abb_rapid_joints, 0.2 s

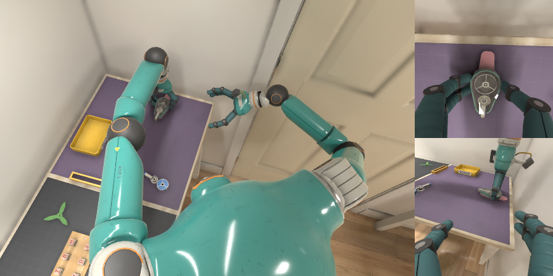R joints 24 51 -8 115 85 -53 44, 479 -170 79, 42 76 -50, 90 -40 15, 110, tips 0 -64 145, 12 63 147, -12 63 147. L joints 98 8 -66 28 -103 84 -92, 609 -22 24, -1 -1 -100, -66 -75 1, 48, tips 0 37 146, 12 -29 147, -12 -29 147. Torso joints 447. Base. Camera 1 140 917, 40 -26 -88, -42 -91 7
T_ROB_R: MoveAbsJ [23.5,51.1,-7.8,115.1,85.4,-53.2,43.7], vmax, fine, tool0;
T_ROB_R: g_MoveTo 109.9;
T_ROB_R: Set_thumb [0.0,-64.2,145.5];
T_ROB_R: Set_index [11.5,62.9,146.7];
T_ROB_R: Set_middle [-11.5,62.9,146.7];
T_ROB_L: MoveAbsJ [98.3,7.8,-65.8,27.6,-102.8,84.2,-92.5], vmax, fine, tool0;
T_ROB_L: g_MoveTo 48.4;
T_ROB_L: Set_thumb [0.0,36.7,146.1];
T_ROB_L: Set_index [11.5,-29.0,147.2];
T_ROB_L: Set_middle [-11.5,-28.5,147.2];
Set_torso [447.0];
Set_base [0.0,0.0,0.0];

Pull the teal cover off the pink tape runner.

T_ROB_R: MoveAbsJ [23.8,50.9,-8.2,115.3,84.6,-53.0,44.6], vmax, fine, tool0;
T_ROB_R: g_MoveTo 109.8;
T_ROB_R: Set_thumb [0.0,-64.5,145.8];
T_ROB_R: Set_index [11.5,62.6,146.6];
T_ROB_R: Set_middle [-11.5,62.6,146.6];
T_ROB_L: MoveAbsJ [98.2,8.6,-65.9,29.3,-102.8,84.5,-92.4], vmax, fine, tool0;
T_ROB_L: g_MoveTo 30.0;
T_ROB_L: Set_thumb [0.0,3.8,134.0];
T_ROB_L: Set_index [11.5,-2.2,137.2];
T_ROB_L: Set_middle [-11.5,-1.8,137.2];
Set_base [0.1,0.0,0.0];
